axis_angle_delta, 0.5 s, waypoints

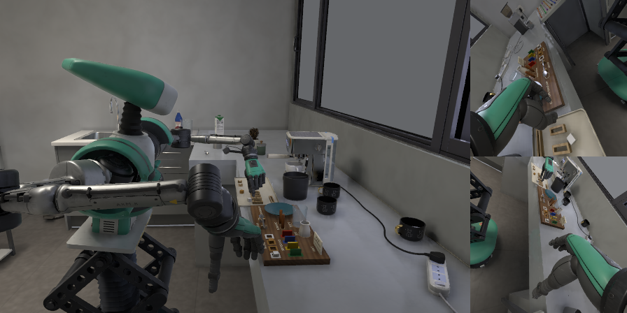R 330 -423 1041, 0 0 -100, 51 86 0, 96, tips 15 -12 123, 21 106 124, 4 106 125, -13 107 122, -28 104 102. L 459 268 925, 5 0 -100, -14 99 -1, 14, tips 15 -26 124, 15 -68 126, 6 -44 74, -10 -40 66, -21 -39 59. Base. Camera 306 -933 1395, 6 97 -25, 100 -6 1

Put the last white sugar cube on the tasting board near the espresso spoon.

right position: 0.0 0.0 0.0; thumb: 0.0 0.0 0.0; index: 0.0 0.0 0.0; ring: 0.0 0.0 0.0
left position: -0.4 6.4 -2.9; rotation: 0.02 0.90 0.43 3.3; gripper: 1.4; thumb: 0.0 0.0 0.0; index: 0.0 0.1 0.0; middle: 0.0 0.0 0.0; ring: 0.0 0.0 0.0; little: 0.0 0.0 -0.1
base: 0.0 0.0 0.0
